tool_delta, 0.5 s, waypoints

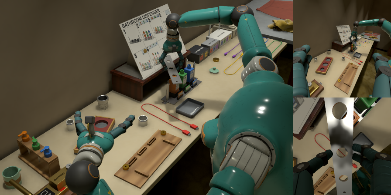R 125 756 1444, 0 100 0, 99 0 13, 38, tips 0 -28 145, 12 27 146, -12 27 146. L -115 547 737, 9 7 99, 100 -5 -8, 126, tips 0 75 145, 12 -74 147, -12 -74 147. Base. Camera 969, 0 54 84, 100 0 0

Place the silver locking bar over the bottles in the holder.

R626547523499502573485t500521493i500483495m500483495 L500500500 B500500500
